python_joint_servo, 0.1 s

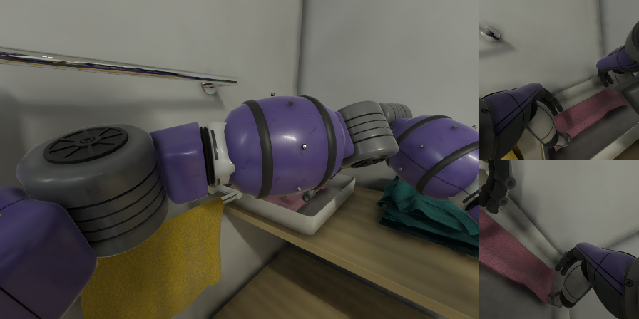R joints 112 32 -55 55 70 -62 -27, 740 -235 1214, 42 -12 -90, 74 62 27, 44, tips 15 17 125, 23 77 126, 6 76 125, -10 40 66. L joints 131 -8 -90 69 52 -98 115, 600 -124 1214, 42 -12 -90, -74 -62 -26, 44, tips 15 -18 125, 23 -76 126, 6 -77 126, -10 -40 66. Torso joints 461. Base. Head 0 15. Camera 166 0 1397, 97 0 -26, 0 -100 0
right.servo_j([1.953, 0.565, -0.958, 0.966, 1.219, -1.075, -0.470])
right.gripper.move(0.044)
right.move_thumb(0.015, 0.017, 0.125)
right.move_index(0.023, 0.077, 0.126)
right.move_middle(0.006, 0.076, 0.125)
right.move_ring(-0.010, 0.040, 0.066)
left.servo_j([2.285, -0.141, -1.563, 1.198, 0.904, -1.716, 2.009])
left.gripper.move(0.044)
left.move_thumb(0.015, -0.018, 0.125)
left.move_index(0.023, -0.076, 0.126)
left.move_middle(0.006, -0.077, 0.126)
left.move_ring(-0.010, -0.040, 0.066)
torso.move(0.461)
base.move(0.000, 0.000, 0.000)
head.move(0.001, 0.262)

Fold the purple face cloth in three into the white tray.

right.servo_j([1.949, 0.586, -0.923, 0.997, 1.233, -1.049, -0.454])
right.move_index(0.024, 0.077, 0.126)
left.servo_j([2.322, -0.164, -1.578, 1.183, 0.876, -1.736, 1.979])
left.move_thumb(0.015, -0.017, 0.125)
left.move_index(0.023, -0.077, 0.126)
left.move_middle(0.007, -0.077, 0.125)
left.move_ring(-0.010, -0.040, 0.065)
head.move(0.001, 0.264)
